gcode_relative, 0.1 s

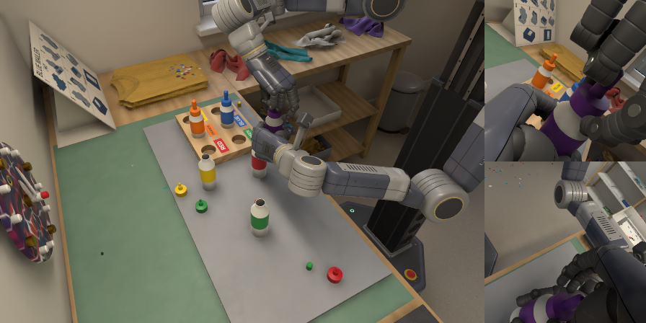R 449 -111 260, 0 2 -100, -44 90 2, 39, tips 15 20 124, 24 74 125, 6 74 126, -10 40 66, -22 39 59. L 440 -130 184, -66 -66 -37, -71 71 0, 17, tips 15 -28 123, 24 -58 124, 7 -62 124, -10 -43 56, -22 -42 51. Base. Camera 804 423 731, -31 -63 -71, -89 45 -1

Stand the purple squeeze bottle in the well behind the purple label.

T1 G91 G1 X-0.4 Y0.0 Z-0.7 A0.0 B-0.2 C10.3 S38.9
T2 G91 G1 X-0.7 Y1.6 Z-0.4 A-0.3 B0.3 C-6.1 S2.0
